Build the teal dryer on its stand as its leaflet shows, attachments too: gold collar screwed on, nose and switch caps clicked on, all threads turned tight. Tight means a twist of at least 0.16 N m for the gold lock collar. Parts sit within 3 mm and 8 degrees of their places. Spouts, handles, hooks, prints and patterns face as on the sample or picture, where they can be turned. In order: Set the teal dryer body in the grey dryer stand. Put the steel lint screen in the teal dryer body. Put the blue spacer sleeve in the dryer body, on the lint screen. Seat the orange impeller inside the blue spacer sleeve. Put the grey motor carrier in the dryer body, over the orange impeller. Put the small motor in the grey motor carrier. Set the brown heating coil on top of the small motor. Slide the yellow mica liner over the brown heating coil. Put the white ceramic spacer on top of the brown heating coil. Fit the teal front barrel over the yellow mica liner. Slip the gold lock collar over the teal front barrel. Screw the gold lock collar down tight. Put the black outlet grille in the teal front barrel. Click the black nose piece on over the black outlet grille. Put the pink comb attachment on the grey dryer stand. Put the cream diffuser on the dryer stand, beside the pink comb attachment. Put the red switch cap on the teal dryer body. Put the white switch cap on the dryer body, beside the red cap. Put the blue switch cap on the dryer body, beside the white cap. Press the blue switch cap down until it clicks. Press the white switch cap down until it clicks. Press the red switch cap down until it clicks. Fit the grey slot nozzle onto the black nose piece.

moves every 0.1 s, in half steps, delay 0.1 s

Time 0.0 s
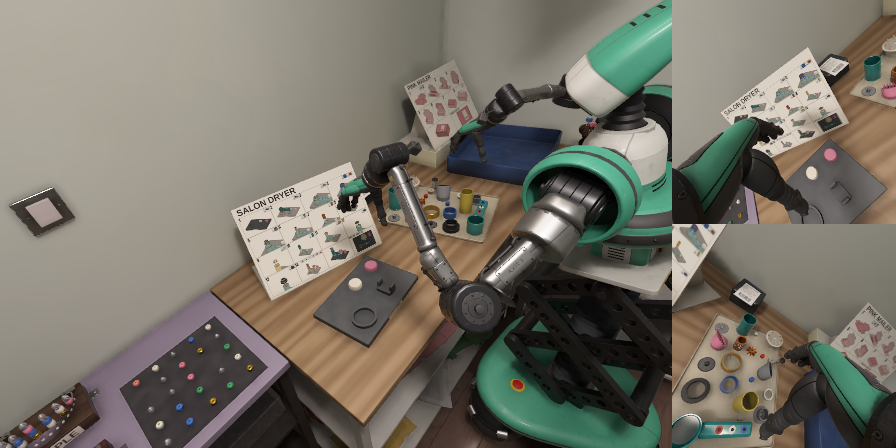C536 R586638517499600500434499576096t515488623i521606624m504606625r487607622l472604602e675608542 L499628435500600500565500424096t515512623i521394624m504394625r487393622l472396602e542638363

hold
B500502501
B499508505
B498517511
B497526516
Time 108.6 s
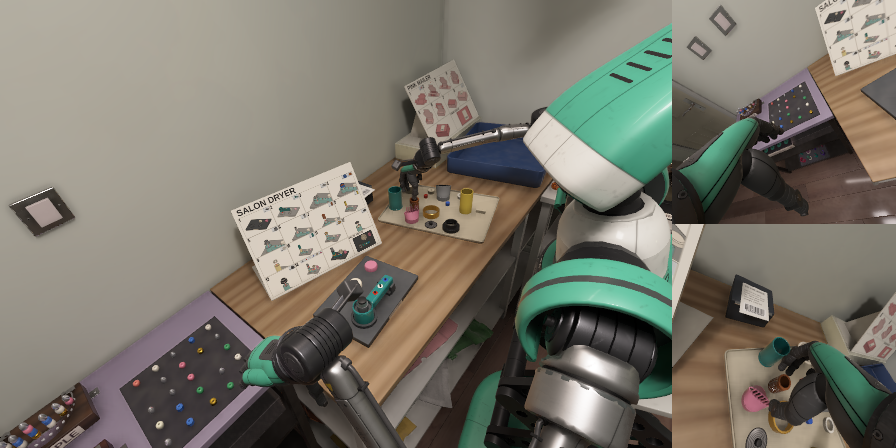C536 R539667517499600499471500596045t514517624i523577625m506577625r490541566l479540559e632611488 L461628325500600500586500448096t515512623i521394624m504394625r487393622l472396602e524638270

R524534553502508501500
R514534529500504500500
R505528510
R500516500
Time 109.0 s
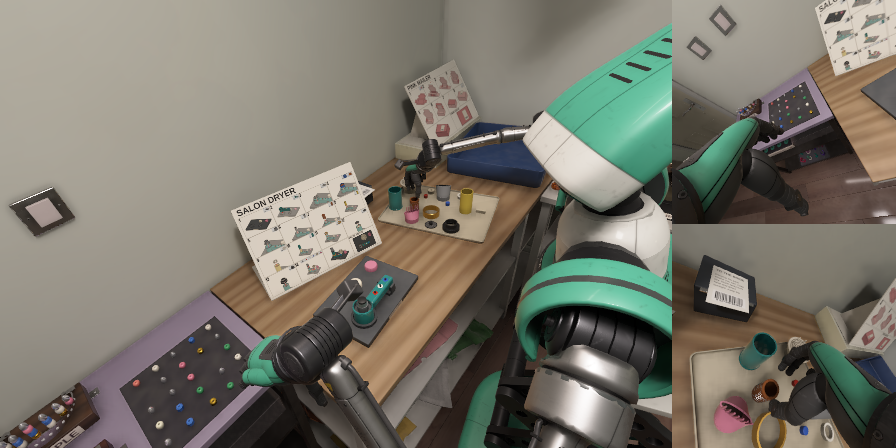C536 R543674527499600499476500597045t514517624i523577625m506577625r490541566l479540559e634613488 L461628325500600500586500448096t515512623i521394624m504394625r487393622l472396602e524638270

hold
hold
hold
R500508500
R501518498502500501500
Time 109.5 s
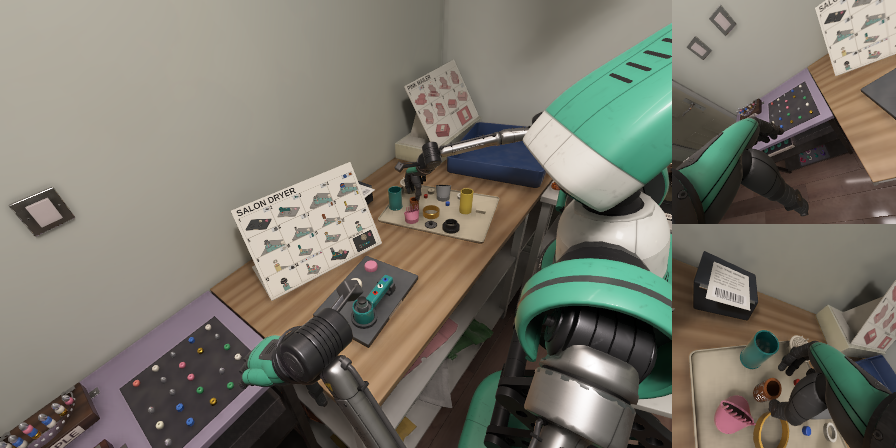C536 R543676527499600500476500597045t514517624i523577625m506577625r490541566l479540559e633613488 L461628325500600500586500448096t515512623i521394624m504394625r487393622l472396602e524638270

R501524498
R500524500e496500501
R500522500e496498501
R500516500
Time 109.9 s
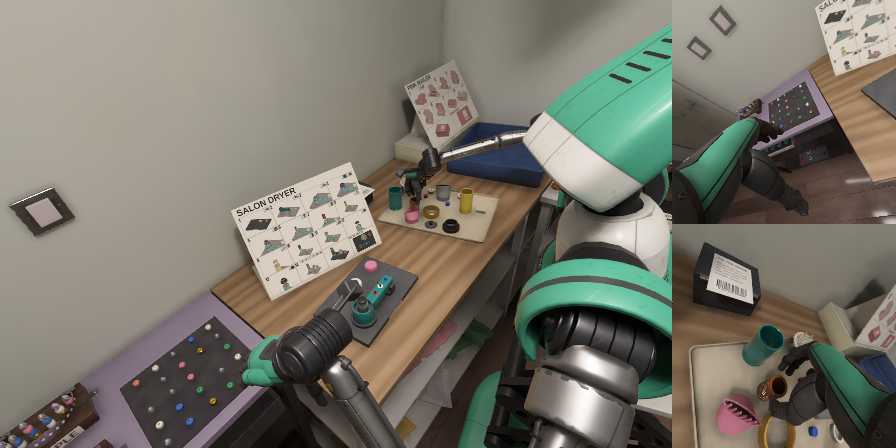C536 R543681527499600500476499597045t514517624i523577625m506577625r490541566l479540559e633614488 L461628325500600500586500448096t515512623i521394624m504394625r487393622l472396602e524639270

R500508500
hold
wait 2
R502502499t501506500i500495500m500496500
R502504499
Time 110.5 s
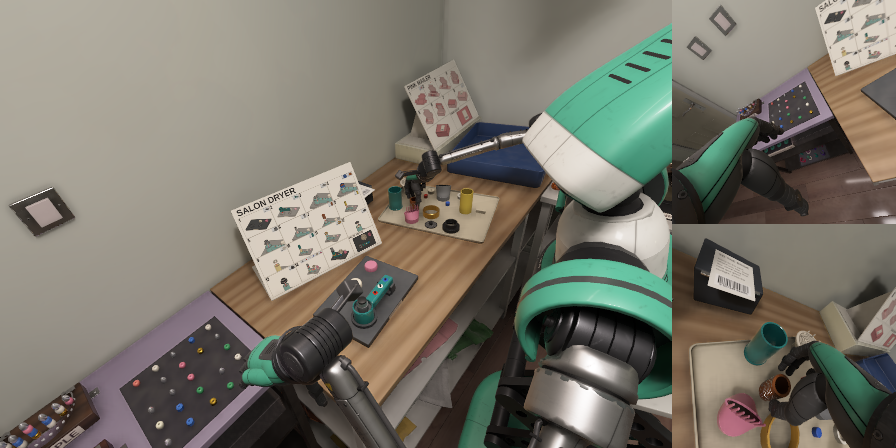C536 R543682527499600501476499597043t515518624i523576625m506577625r490541566l479540559e632614488 L461628325500600500586500448096t515512623i521394624m504394625r487393622l472396602e524638270

Ri500495500m500496500
Rt500504500i500495500m500496500
Rt500503500i500495500m500496500
Rt500503500i500495500m500496500
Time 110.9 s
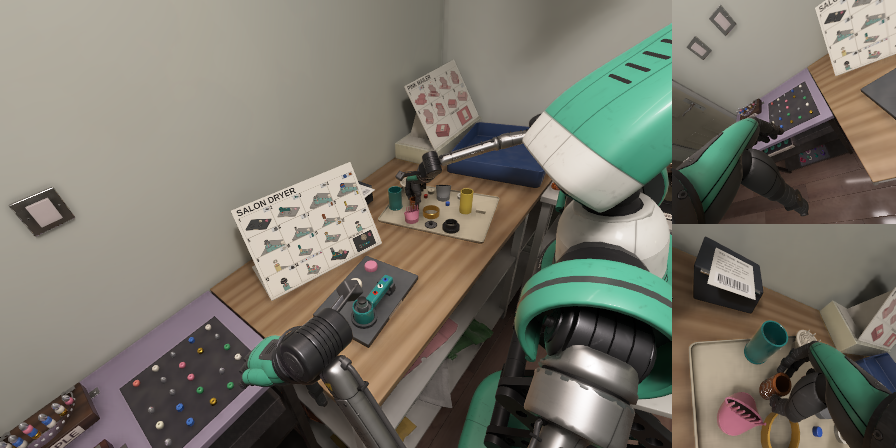C536 R543683527499600501476499597032t515523624i523570625m506572625r490541566l479540559e632614488 L461628325500600500586500448096t515512623i521394624m504394625r487393622l472396602e524638270

Rt500499500i501500500m500496500
Ri500501500m500496500
Rt500502499i500498499m500501500
Rt500508498i499495499m500499499r500500499l500500499
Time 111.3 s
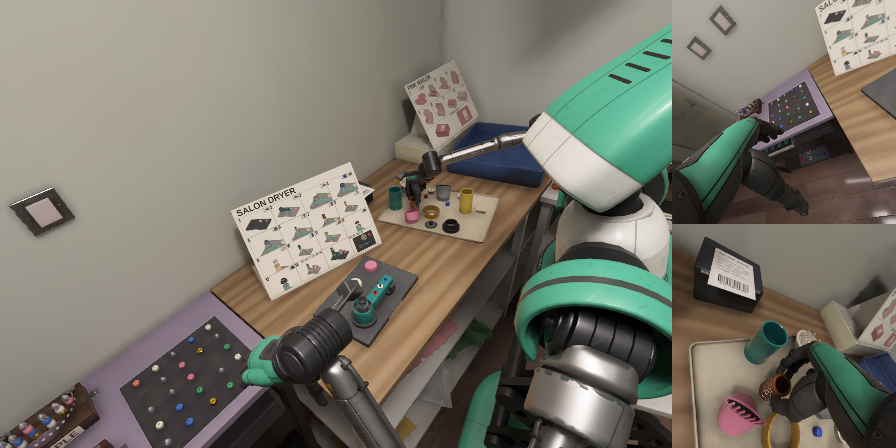C536 R543683527499600501476499597032t515522624i524569626m506568625r490541566l479540559e632614488 L461628325500600500586500448096t515512623i521394624m504394625r487393622l472396602e524638270

Rt500509498r500500497l500500497
Rt500506500i500497500
R500496500t501507499i500496499m500497499r500500497
R500486500t501508499i499495499r500500497l501501498
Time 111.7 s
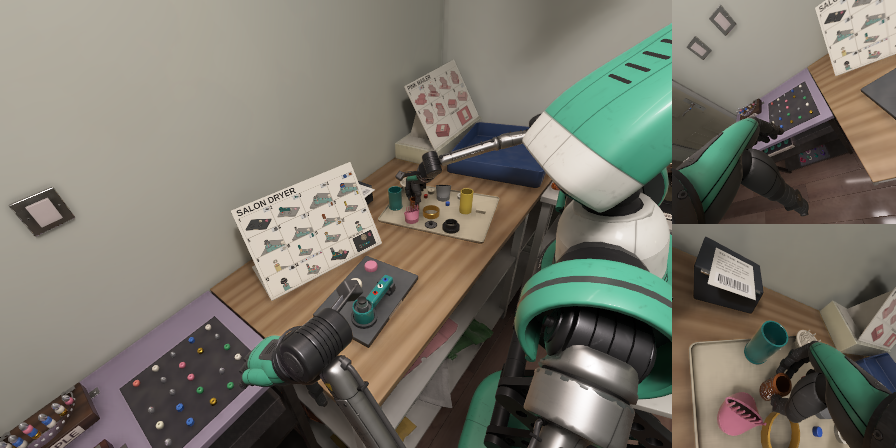C536 R543683527499600501476499597029t514524624i524568625m506569625r490541564l479540557e632614488 L461628325500600500586500448096t515512623i521394624m504394625r487393622l472396602e524638270

R501472498l501501498
R498450493500498500500t502508498i499495499m500496499r500500497l501501498
R492430483500496500500t502509498r500500497l500500498
R483424459500492500500l500500498
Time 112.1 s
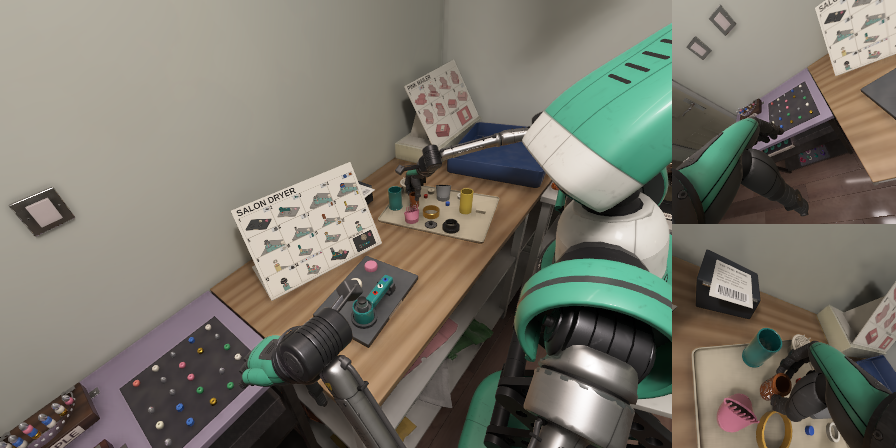C536 R542673525499600500475499597029t515525624i524568625m506569625r490541560l479541554e634612488 L461628325500600500586500448096t515512623i521394624m504394625r487393622l472396602e524638270

R472428438500490500500i499494499r500501497l500500498
R465442421501488498500t501510498l500501498
R459456411501488498500t501511498i499493499m500496499r500501498e472484502
R455470404498488499500i499493498m500495499r500501498e458486502
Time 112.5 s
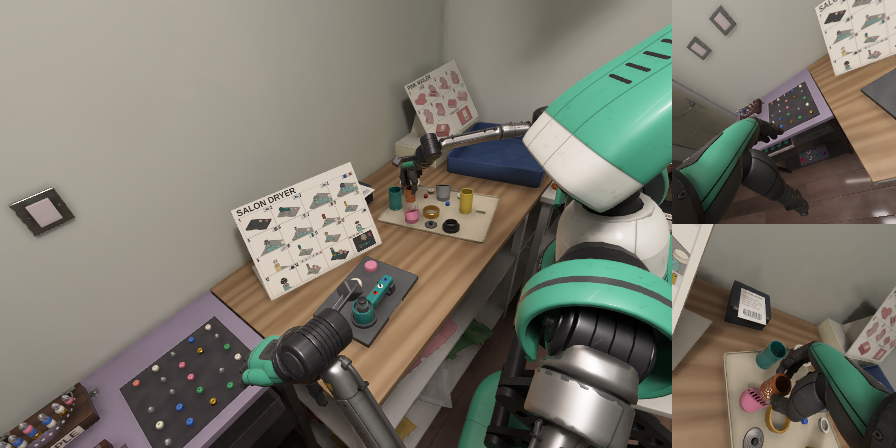C536 R537661511499600501468499595028t515525624i524568626m506569625r490541557l478541552e632610488 L461628325500600500586500448096t515512623i521394624m504394625r487393622l472396602e524638270

R457478400498488499500e454492501
R457488398500488500500r500501499e448498499
R455488399500488500500e442494498
R457490400500488500500e435496493
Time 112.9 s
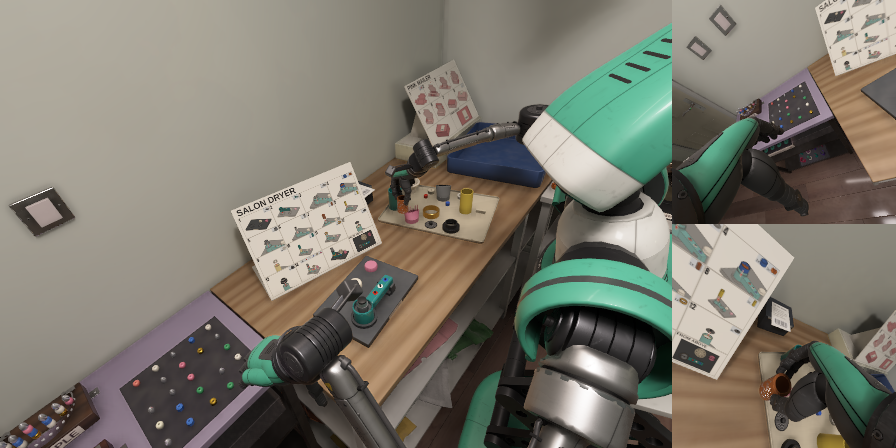C536 R527657490499600501460498591028t515525624i524567625m506568625r490542556l478542551e623608488 L461628325500600500586500448096t515512623i521394624m504394625r487393622l472396602e524638270

R457490400500488500500e431496488
R455488399498488499500e429494485
R455490399498488499500e425494480
R455490399500488500500e424496476
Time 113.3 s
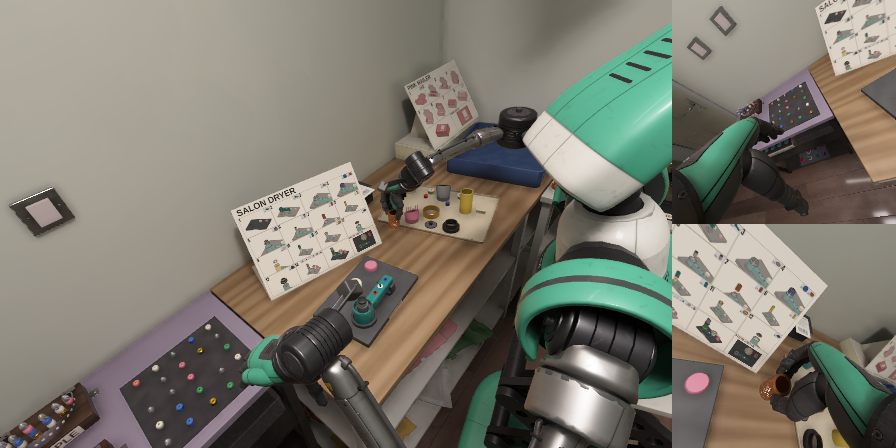C536 R517655468499600501452499588028t515525624i524567625m506568625r490543556l478542551e608607486 L461628325500600500586500448096t515512623i521394624m504394625r487393622l472396602e524638270

R455486399499488502500e424494469
R457488398500488500500e421496462
R457488400500488500500e423494457
R457490400500488500500e427494451
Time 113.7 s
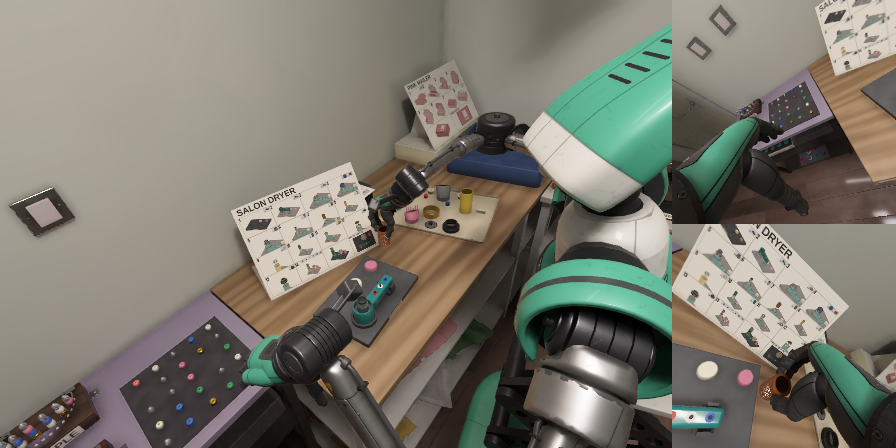C536 R507652446499600501444499583028t515525624i524567625m506568625r490543556l478542551e591606480 L461628325500600500586500448096t515512623i521394624m504394625r487393622l472396602e524638270

R457490400498488501500e428496446
R457492398498488501500e430496440
R457496400500488500500e434498435
R456502402500488500500e441500433
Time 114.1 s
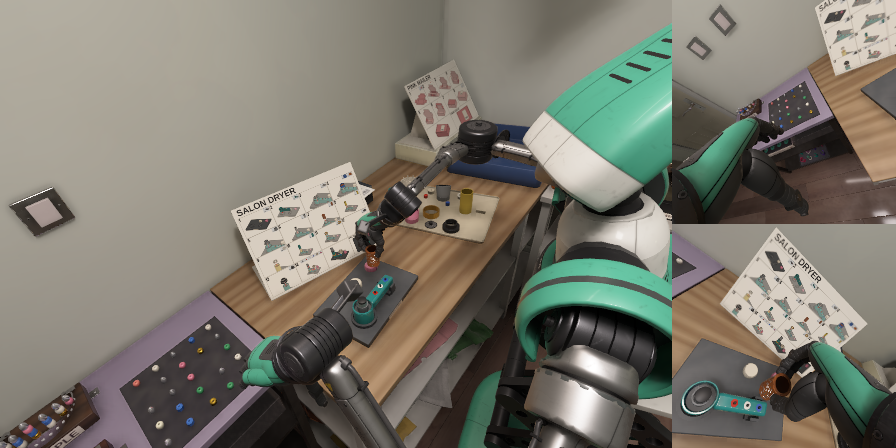C536 R496651421499600501436499577028t515525624i524567625m506568625r490543556l478542551e571605464 L461628325500600500586500448096t515512623i521394624m504394625r487393622l472396602e524638270

R459510407499488502500e447504432
R468522426499492502500e460510444
R479532450499494502500
R491532474
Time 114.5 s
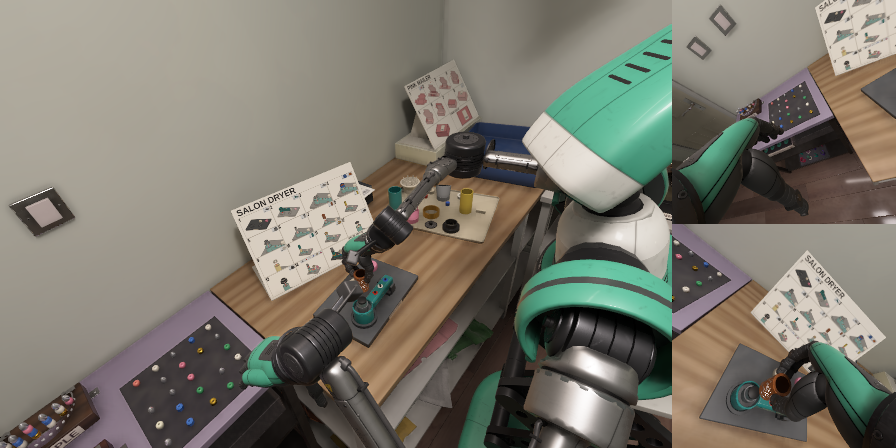C536 R489654405499600501431499573028t515525624i524567625m506568625r490543556l478542551e563606454 L461628325500600500586500448096t515512623i521394624m504394625r487393622l472396602e524639270

R498526493
R500514500
hold
R500500500
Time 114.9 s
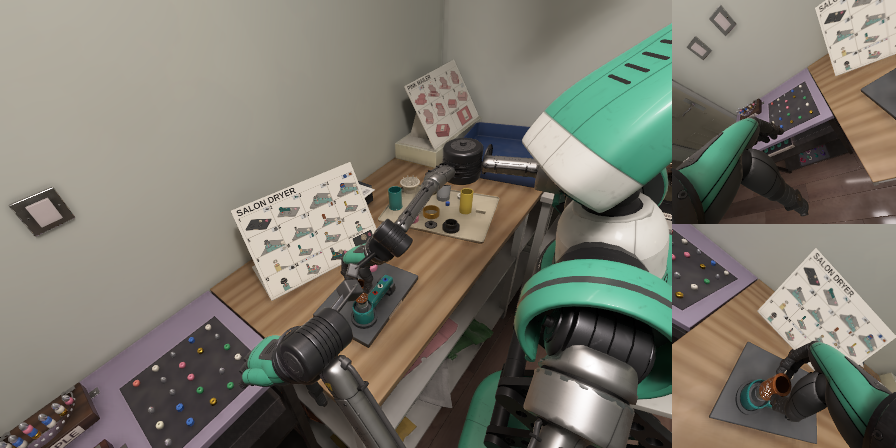C536 R488659403499600500431499572028t515525624i524567625m506568625r490543556l478542551e562609451 L461628325500600500586500448096t515512623i521394624m504394625r487393622l472396602e524638270

hold
hold
R501502502
R501506502
R502510501
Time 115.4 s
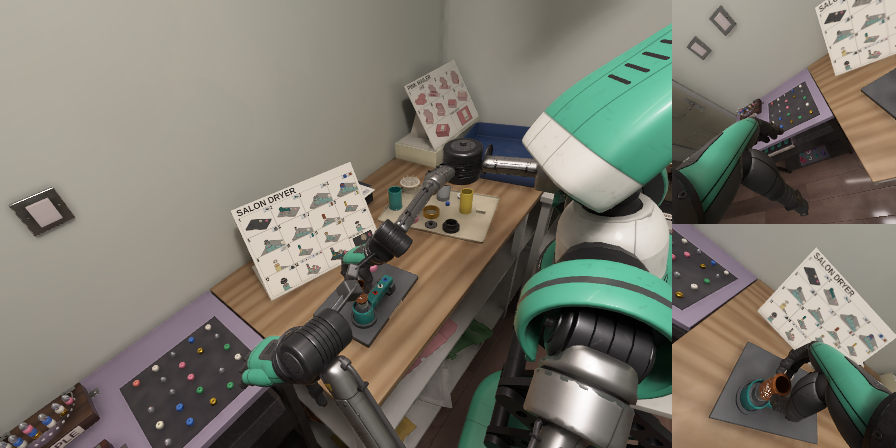C536 R488660404499600500431499572028t515525624i524567625m506568625r490543556l478542551e562609451 L461628325500600500586500448096t515512623i521394624m504394625r487393622l472396602e524639270

R500510500
R500508500
R500508500
R502510501
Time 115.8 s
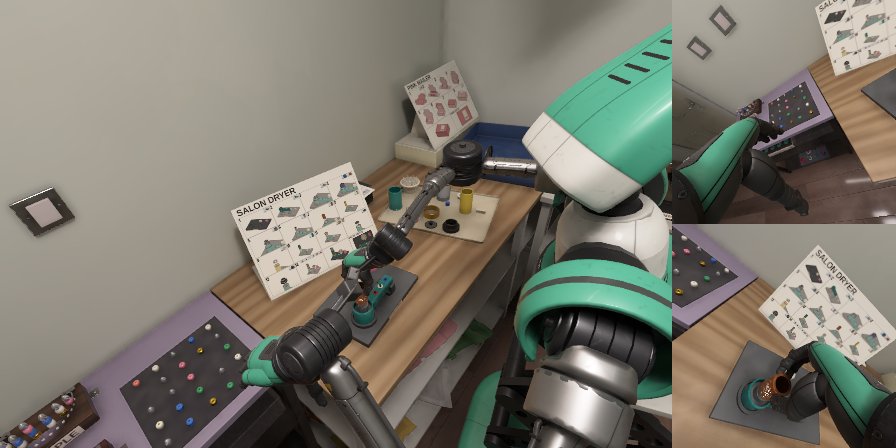C536 R488662404499600500431499572028t515525624i524567625m506568625r490543556l478542551e562610451 L461628325500600500586500448096t515512623i521394624m504394625r487393622l472396602e524639270

R502510501
R500510500
R500508500
hold
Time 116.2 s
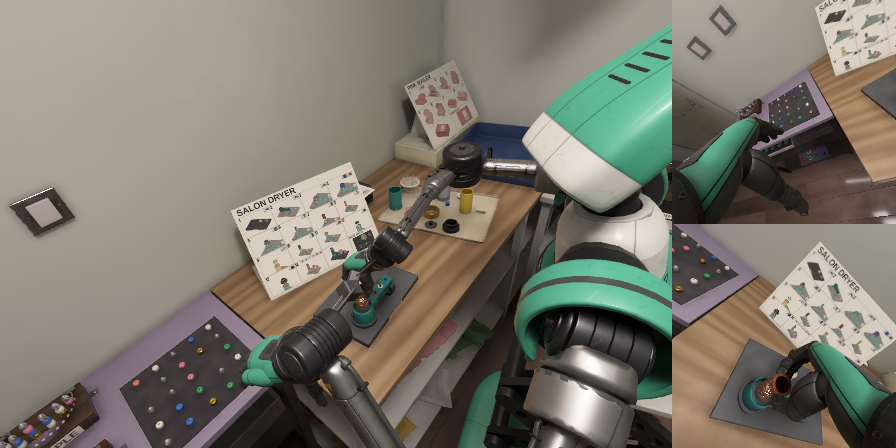C536 R488664404499600500431499572028t515525624i524567625m506568625r490543556l478542551e562611451 L461628325500600500586500448096t515512623i521394624m504394625r487393622l472396602e524639270

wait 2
R500500500t500506499i500497499m500498499
R500502500t500501500i500499500m500499500
Rt500499500i500501500m500501500
Rt500498500i500502500m500502500
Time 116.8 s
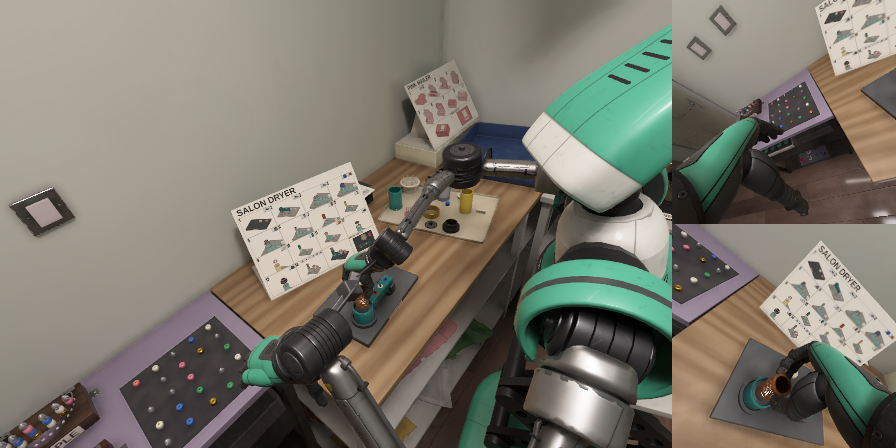C536 R488665404499600500431499572030t515524625i524568625m506569625r490543556l478542551e562612451 L461628325500600500586500448096t515512623i521394624m504394625r487393622l472396602e524639270

R501496498t500498500i500502500m500503500
R500488500t500497500i500503500m500503500
R500476500t500494500i500507500m500506500r500500503l500499501
R502466501t500495500r500499504l500498505
